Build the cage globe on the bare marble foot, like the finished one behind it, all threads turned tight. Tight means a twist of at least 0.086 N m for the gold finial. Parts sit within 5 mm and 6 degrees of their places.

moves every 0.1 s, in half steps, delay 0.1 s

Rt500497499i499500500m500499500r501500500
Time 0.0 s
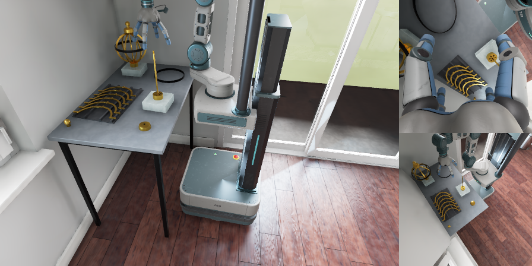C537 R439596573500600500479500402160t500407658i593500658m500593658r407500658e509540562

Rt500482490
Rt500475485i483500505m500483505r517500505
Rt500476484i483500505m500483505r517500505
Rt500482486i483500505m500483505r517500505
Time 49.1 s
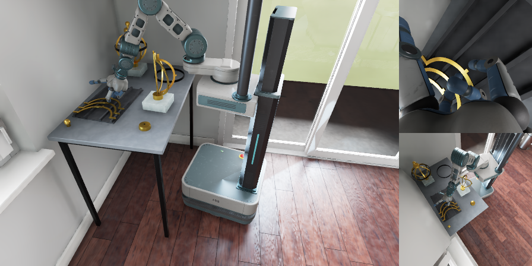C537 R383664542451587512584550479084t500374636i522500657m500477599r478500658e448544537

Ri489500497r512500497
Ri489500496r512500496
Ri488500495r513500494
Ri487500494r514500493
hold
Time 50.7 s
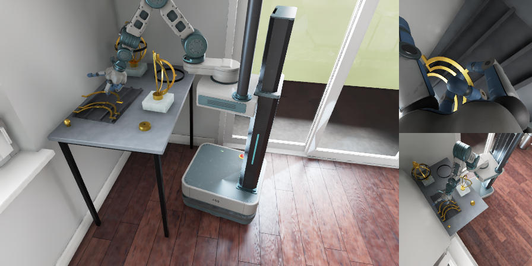C537 R383652542451586512584550479084t500374636i516500657m500477599r485500657e456537539

hold
hold
hold
R500492498498510500500
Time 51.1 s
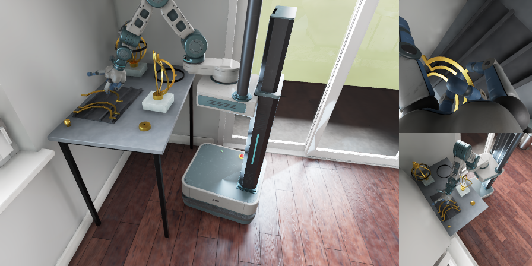C537 R383652542451587512584550479084t500374636i516500657m500477599r485500657e456537539

R501482496494520503500
R504472487491534506500
R507466483489546508500
R510462476485560510500
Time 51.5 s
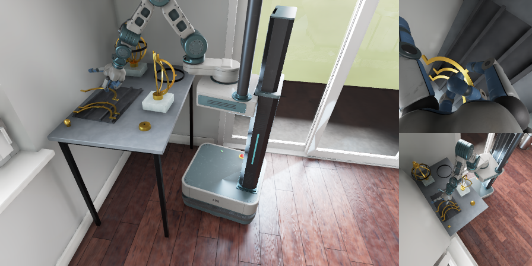C537 R383648541452586517577551461084t500374636i516500657m500477599r485500657e458536536

R516460471482572515500
R520462472481578521500
R524464474482580525500
R527466477482582529500
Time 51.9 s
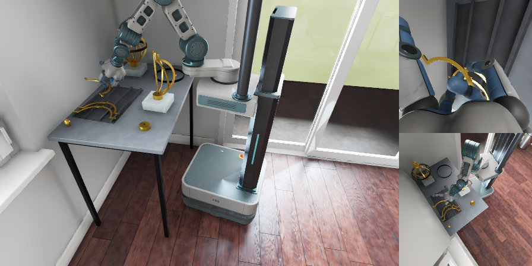C537 R387640536453583530540550423084t500374636i516500657m500477599r485500657e463533526

R529468479481582531500
R531470481481580535500
R532472485482578539500
R532476485482576541500
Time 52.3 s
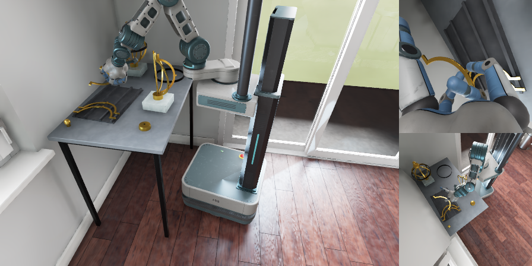C537 R393633532456578545477539411084t500374636i516500657m500477599r485500657e468532515

R532476487483576543500
R533476489483574547500
R533476491484572549500
R533480491484570551500
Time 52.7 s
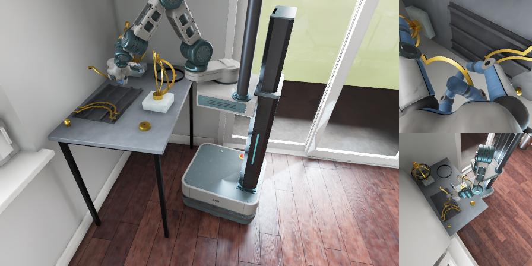C537 R401627530460571558425511435084t500374636i516500657m500477599r485500657e471532505

R531480491485570555500
R531480491485568557500
R531480489485566559500
R529482491487564559500
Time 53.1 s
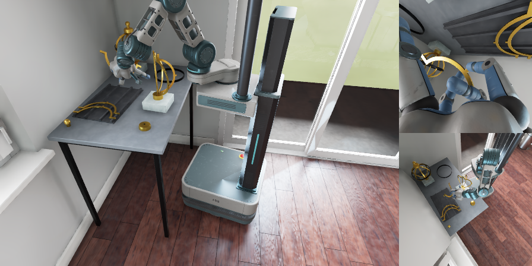C537 R407623528465564568407470480084t500374636i516500657m500477599r485500657e473534497

R527482490488562561500
R524482488488562565500
R524484488490560564500
R520486487490556564500
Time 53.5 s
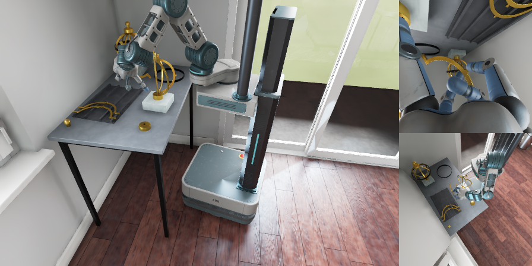C537 R414618526472556578437428529084t500374636i516500657m500477599r485500657e475537487

R518488487492552562500
R517494491492544554500
R515500495495534541500
R521508503498518523500
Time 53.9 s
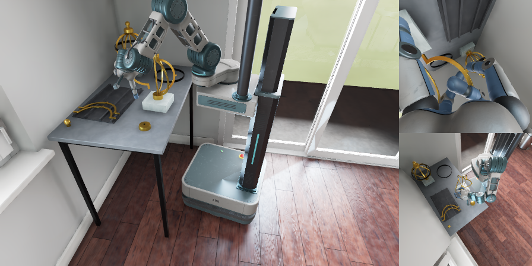C537 R417617524476551583478414547084t500374636i516500657m500477599r485500657e474539483

R525514506501506508500
R517510505
hold
hold
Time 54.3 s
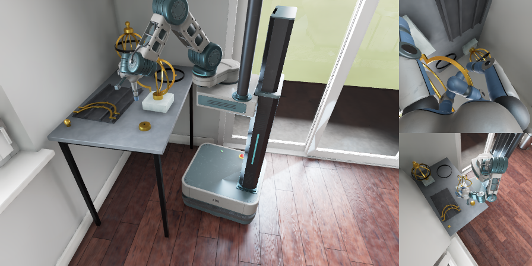C537 R421619525477550584486413548084t500374636i516500657m500477599r485500657e475540481

hold
hold
R509504503e509498494
R519508505
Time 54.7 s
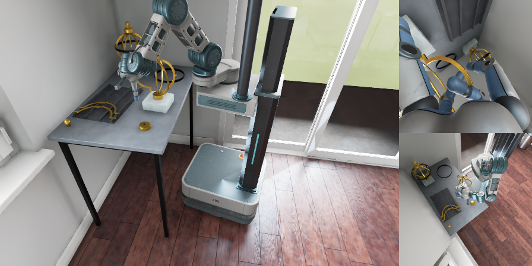C537 R421619525477550584486413548084t500374636i516500657m500477599r485500657e475540481

R523514502
R519520505498500500500
R513522504
R509518503
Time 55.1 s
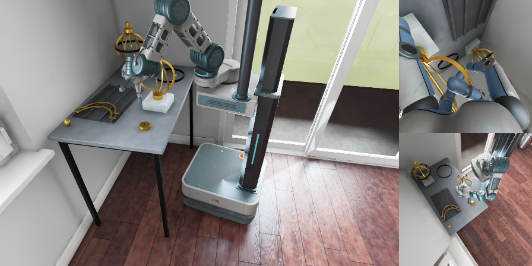C537 R425622526477550583486414548084t500374636i516500657m500477599r485500657e477540480

hold
hold
R500500500
hold
hold
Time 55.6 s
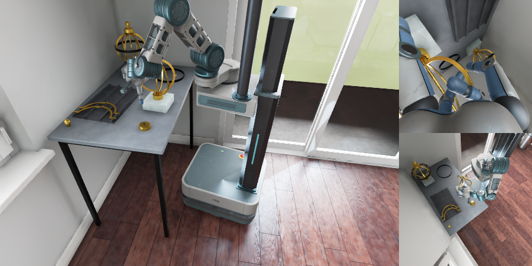C537 R426624526477550583486414548084t500374636i516500657m500477599r485500657e477540480

R500506500
R500514500500498498500
R498518500497498496500
R498516502497498496500
hold
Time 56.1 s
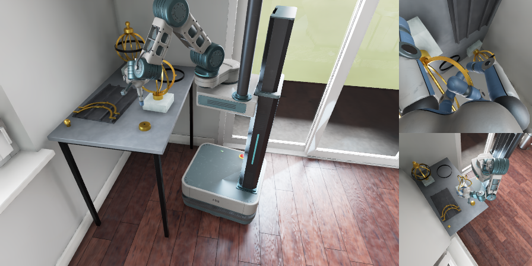C537 R426627526477552583484414549084t500374636i516500657m500477599r485500657e475541479

hold
hold
Ri492500496r509500496
R500502500i507500500r493500500
hold
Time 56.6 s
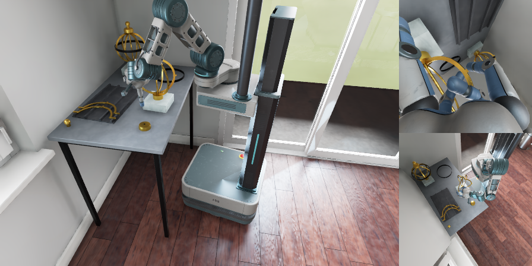C537 R426628526477552583483414549084t500374636i516500657m500477599r485500657e475541479

hold
Ri507500499r493500499
Ri506500500r494500500
Ri504500501r496500501
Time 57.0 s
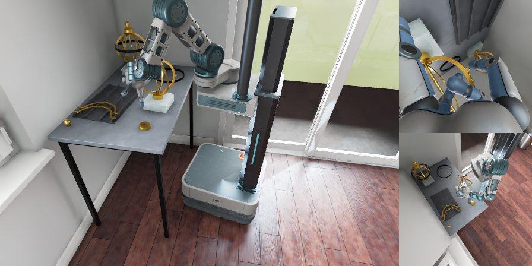C537 R426628526477552582483414549084t500374636i524500656m500477599r477500656e475541479

Ri501500501
Ri500500501
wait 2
R503494491
R503488481
R495478470
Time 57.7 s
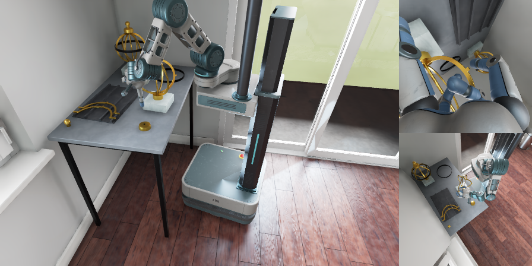C537 R426627525477552582483415549084t500374636i527500657m500477599r474500657e476541479

R485468468500498500500
R475460472497492494500
R470456477492482487500
R473460482484464476500
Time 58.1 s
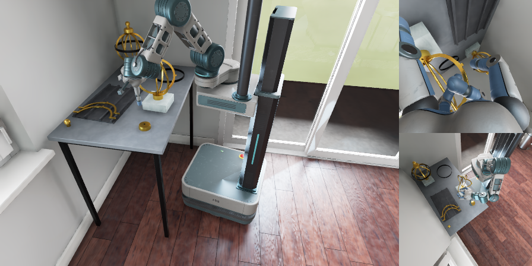C537 R423621519476553581481415550084t500374636i527500657m500477599r474500657e478540479

R479464485478448465500
R484464486475438457500
R484462488473436456500
R489460494473436456500
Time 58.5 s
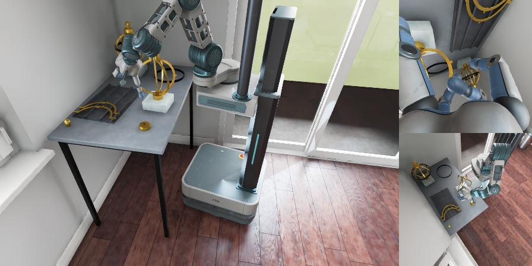C537 R418614515466570563445431547084t500374636i527500657m500477599r474500657e488529494

R498454502473436456500
R510450515473436456500
R525448530473436456500
R542448546473440458500
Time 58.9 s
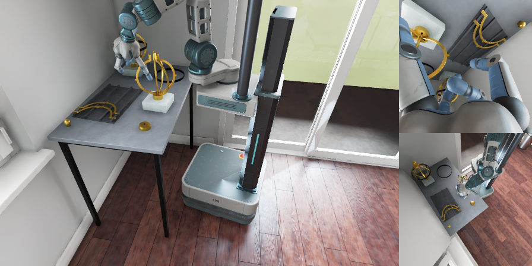C537 R418605514470590532410462523084t500374636i527500657m500477599r474500657e499524515

R556450556475446459500
R563460563478452465500
R562474561481460471500
R546502545488472478500
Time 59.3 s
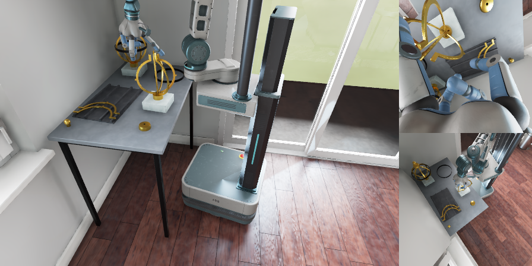C537 R429595524489599507401490487084t500374636i527500657m500477599r474500657e507525529

R524528524494484485500
R507540507
R502534502497500496500
R500520502
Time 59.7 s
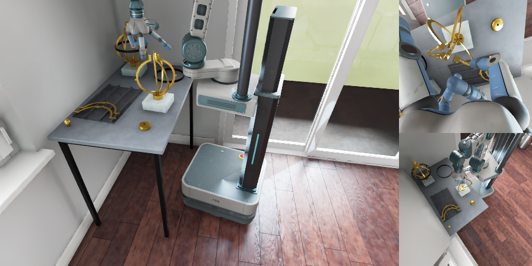C537 R435599530500600501404500473084t500374636i527500657m500477599r474500657e507525533

hold
hold
hold
R502514498
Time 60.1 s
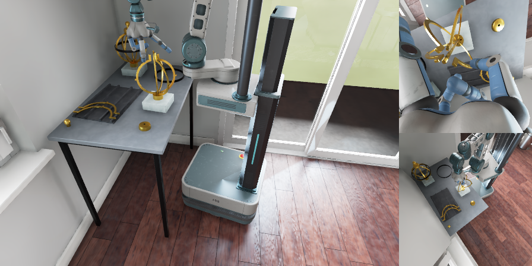C537 R435601530500600500404500473084t500374636i527500657m500477599r474500657e506525533

R502528498
R500534498
R500530500
R500518500
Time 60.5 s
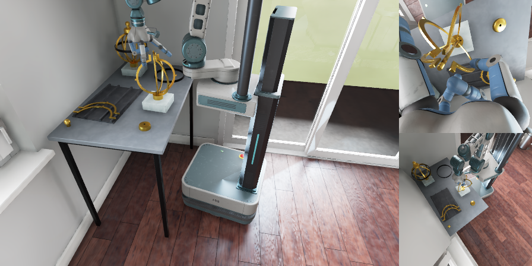C537 R435607530500600500404500473084t500374636i527500657m500477599r474500657e505525533

hold
hold
Ri493500501r507500501
Ri490500499r509500499
Ri490500498r510500498
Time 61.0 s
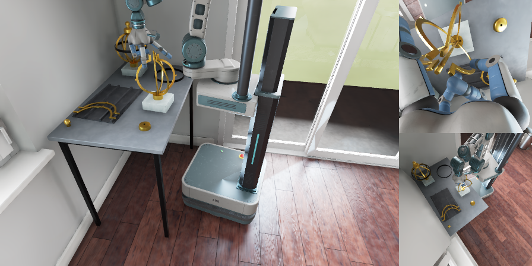C537 R435608530500600500404500473084t500374636i524500658m500477599r476500658e505525533

Ri488500496r512500496
Ri488500496r512500496
Ri489500496r511500496
Ri489500495r511500495
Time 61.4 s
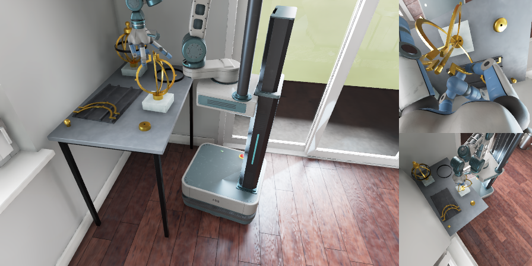C537 R435608530500600500404500473084t500374636i511500654m500477599r489500654e505525533

Ri488500494r512500494
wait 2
R500486500i488500493
R500474500
R500464500r512500493
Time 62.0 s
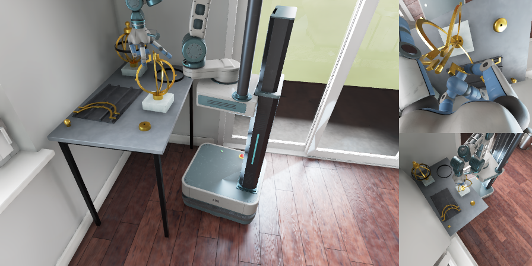C537 R435607530500600500404500473084t500374636i510500655m500477599r490500655e505525533

R500464500
R500476500
hold
hold
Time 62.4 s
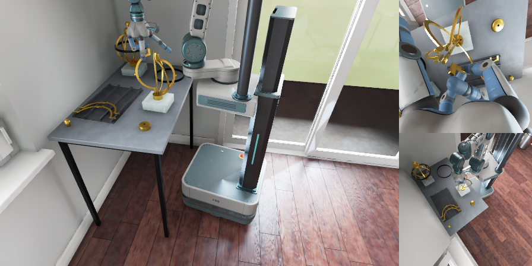C537 R435601530500600500404500473084t500374636i510500655m500477599r491500655e507525533

hold
R496496503500506500500
R493492507500514502500
R494492511500524502500
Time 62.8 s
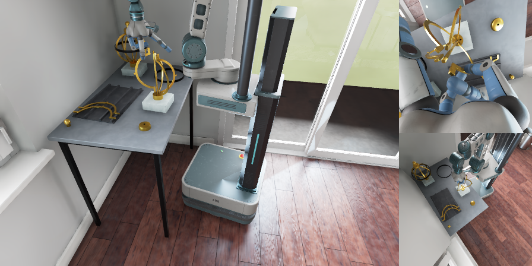C537 R435600530500600500403500476084t500374636i510500655m500477599r491500655e506525533

R497496517500534500500
R500498522500546500500
R501498528500554502500e502500486
R505498532500562502500
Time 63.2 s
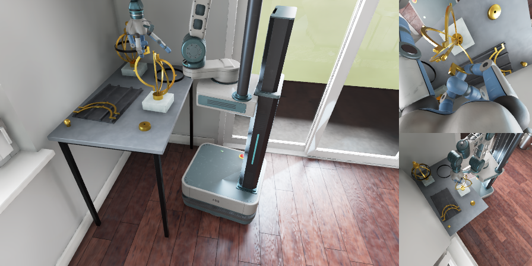C537 R434599534499600500400499504084t500374636i510500655m500477599r491500655e506525532

R509498531500568502500
R513498530500564502500
R514498526500556502500
R513498518500546500500
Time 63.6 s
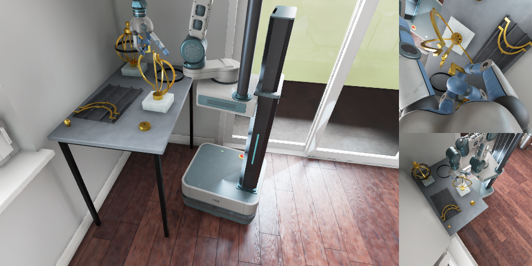C537 R436599541498600501413498549084t500374636i510500655m500477599r491500655e508525529

R512500512500536500500
R511502506500524500500
R510504500500514502500
R508508497500508500500
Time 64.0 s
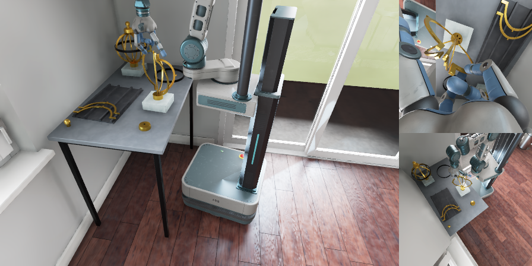C537 R438599543498600501427498568084t500374636i510500655m500477599r491500655e510525527

R504508497
R500506500500500500500
R500506500
hold
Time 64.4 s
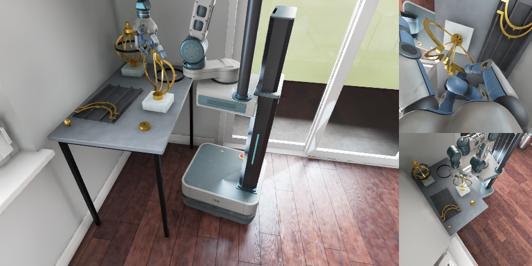C537 R439601542497600501429498570084t500374636i510500655m500477599r491500655e510526527

R500502500
R500502502
hold
R500500500
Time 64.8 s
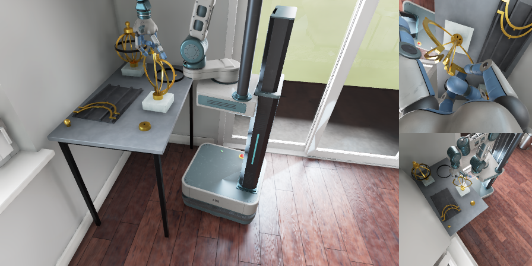C537 R439601543498600501429498570084t500374636i510500655m500477599r491500655e510526527

hold
hold
hold
R502500498
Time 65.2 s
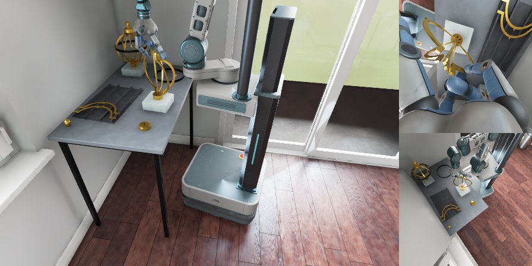C537 R439601542498600501428498570084t500374636i510500655m500477599r491500655e510526527

R502504498
R502506498
R500506500
R500506500
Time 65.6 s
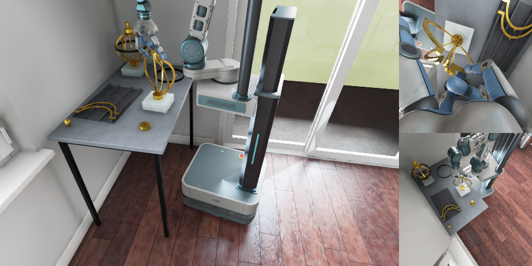C537 R439602542498600501428498570084t500374636i510500655m500477599r491500655e511526527

R500508500
R500510500
hold
R500502500
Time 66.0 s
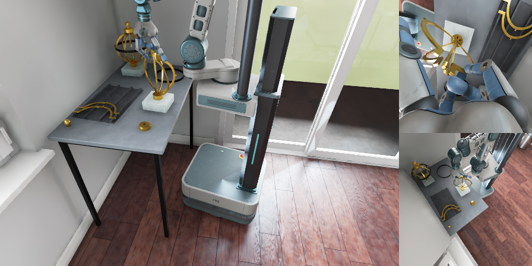C537 R439604542498600501428498570084t500374636i510500655m500477599r491500655e510526527

hold
hold
R500508500
R500516500
R500518498
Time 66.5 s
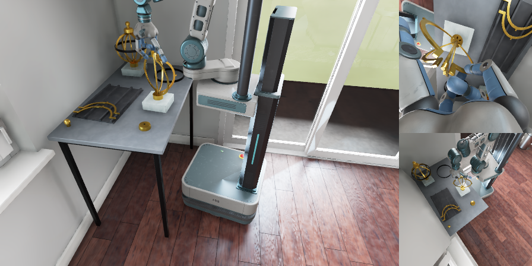C537 R439606542498600501429498570084t500374636i510500655m500477599r491500655e510525527

R500516498502500500500
R500510498
R500504500
hold
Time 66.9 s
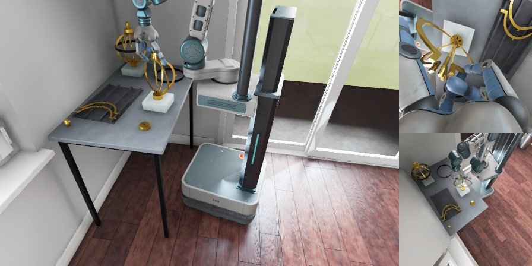C537 R439608542498600502428497570084t500374636i510500655m500477599r491500655e509525527

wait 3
Ri507500500r493500500
hold
hold
Ri508500500r492500500
Ri504500502r496500502
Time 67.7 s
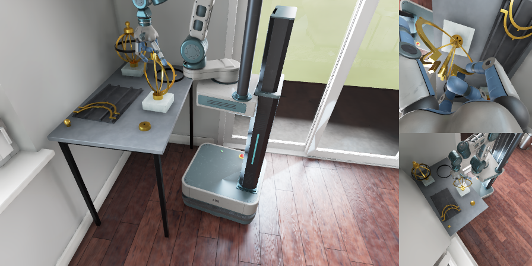C537 R439608542498600502428497570084t500374636i515500654m500477599r485500654e509525527

Ri502500502r498500502
Ri499500502r501500502
Rr501500502
Ri499500501r501500501
hold
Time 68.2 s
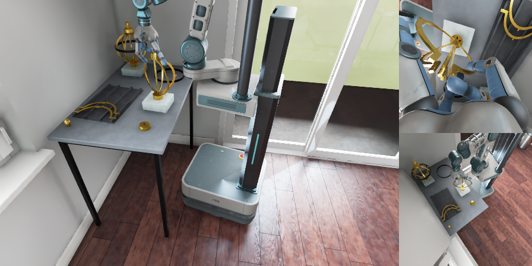C537 R439608542498600502428497570084t500374636i518500657m500477599r482500657e509525527

hold
R500488500
R500474500
R500456500
R500444500500496500500
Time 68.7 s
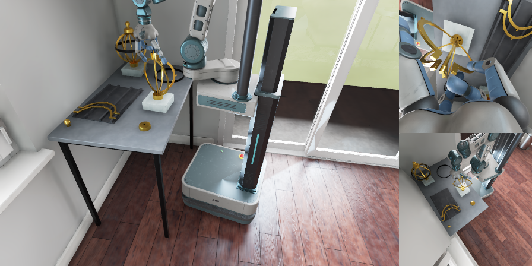C537 R439606542498600502429497570084t500374636i518500657m500477599r482500657e510525527

R494440499502480502500
R484448501505462503500
R466474501509440507500
R454500501511424508500
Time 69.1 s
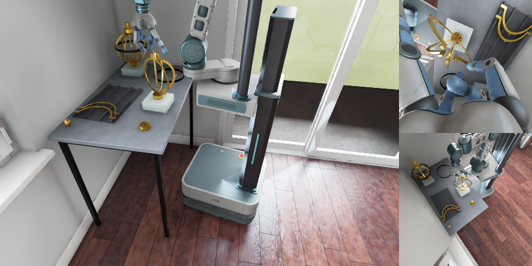C537 R437593542495600503416494554084t500374636i518500657m500477599r482500657e511526529

R447516500515416508500
R447522500519416507500
R449526498521416507500
R451528496523416504500
